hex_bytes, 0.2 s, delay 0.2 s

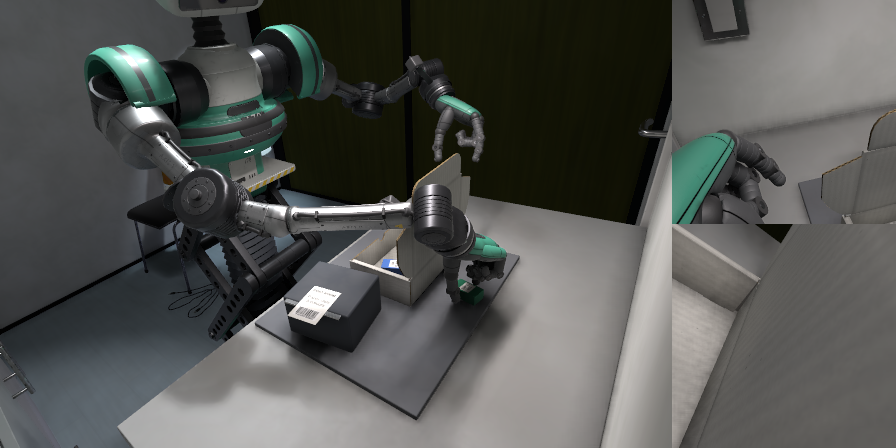R 177 431 528, 3 100 2, 78 -4 63, 28, tips 15 17 125, 15 76 126, 6 44 74, -10 41 66, -22 39 59. L 222 278 765, -24 84 -49, -82 9 56, 42, tips 15 -8 124, 15 -85 126, 6 -43 74, -10 -40 66, -21 -39 60. Base. Camera 1321, -5 47 88, 99 11 0

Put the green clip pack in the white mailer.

800800800800800800D068008008008007EB801800800800800800800800800800800800800800800800914800800800800800800800800800800800800800800800800800800
